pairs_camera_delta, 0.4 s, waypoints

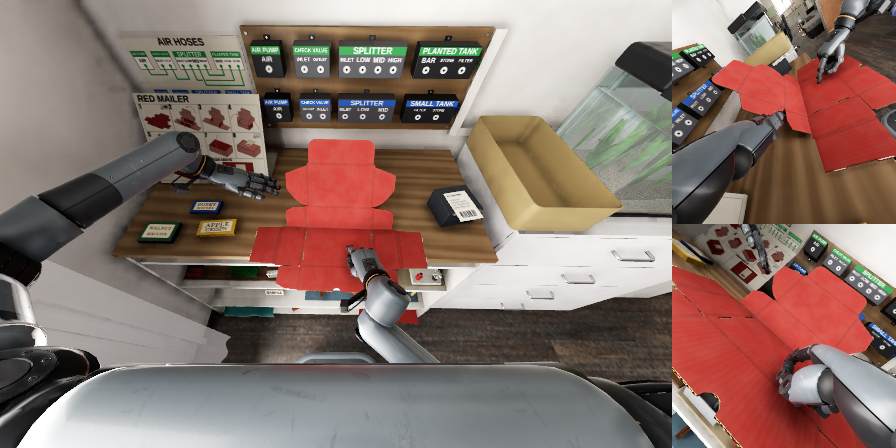R 61 131 676, -6 35 93, -17 -93 34, 0, tips 36 77 95, 30 110 121, 6 40 65, -13 38 59. L -279 -70 697, 2 58 81, -96 25 -16, 28, tips 57 -103 74, 33 -143 96, 6 -153 101, -22 -144 97. Base. Head 0 55. Camera 1423, 0 -57 -82

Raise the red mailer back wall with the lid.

R: position x=+16 y=-15 z=-9 rotation rx=-5.7 ry=-6.4 rz=-13.7 thumb thumb_x=+0 thumb_y=+0 thumb_z=+0 index index_x=-2 index_y=-17 index_z=+5 middle middle_x=+0 middle_y=+0 middle_z=+0 ring ring_x=+0 ring_y=-1 ring_z=+1 | L: position x=-1 y=+83 z=-32 rotation rx=-0.9 ry=-4.1 rz=-1.6 grip=+1 index index_x=+0 index_y=+0 index_z=+0 middle middle_x=+0 middle_y=+0 middle_z=+0 ring ring_x=+0 ring_y=+0 ring_z=+0 | base forward=+0 left=+0 turn_left=+0.0
